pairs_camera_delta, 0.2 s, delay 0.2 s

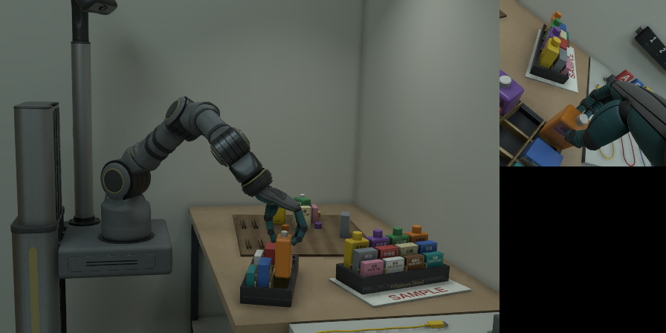R 70 144 1226, 1 97 24, 99 3 -14, 27, tips 12 20 104, 17 59 105, 3 59 105. Base. Camera 470, 2 -99 -16

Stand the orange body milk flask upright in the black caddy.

position x=-4 y=+4 z=+1 rotation rx=-0.5 ry=+0.0 rz=+0.1 grip=-15 thumb thumb_x=+2 thumb_y=+12 thumb_z=-3 index index_x=+0 index_y=-6 index_z=-2 middle middle_x=+0 middle_y=-4 middle_z=-1 | base forward=+0 left=+0 turn_left=+0.0
